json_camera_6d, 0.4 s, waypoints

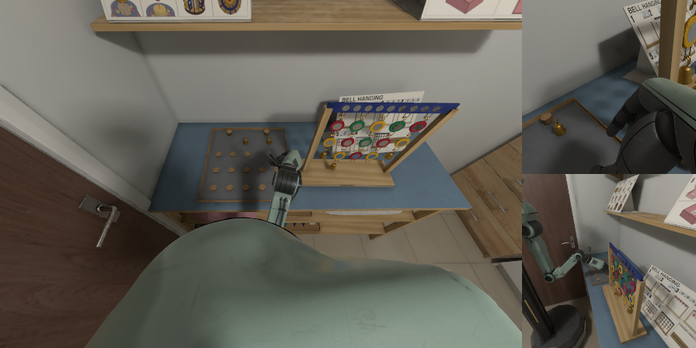R 77 -70 777, -40 -8 91, 82 -47 32, 28, tips 20 24 148, 19 89 150, 8 53 90, -13 49 79. Base. Camera 1550, 0 -54 -84
{"arm": {"position": [0.077, -0.070, 0.777], "rotation": [-0.405, -0.878, -0.257, 0.821, -0.472, 0.320], "gripper": 0.028, "thumb": [0.020, 0.024, 0.148], "index": [0.019, 0.089, 0.150], "middle": [0.008, 0.053, 0.090], "ring": [-0.013, 0.049, 0.079]}, "base": [0.000, 0.000, 0.000]}

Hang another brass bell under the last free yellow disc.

{"arm": {"position": [0.053, -0.164, 0.849], "rotation": [-0.498, -0.795, -0.347, 0.696, -0.605, 0.386], "gripper": 0.028, "thumb": [0.020, 0.023, 0.148], "index": [0.019, 0.089, 0.150], "middle": [0.008, 0.053, 0.090], "ring": [-0.013, 0.049, 0.079]}, "base": [0.000, 0.000, 0.000]}
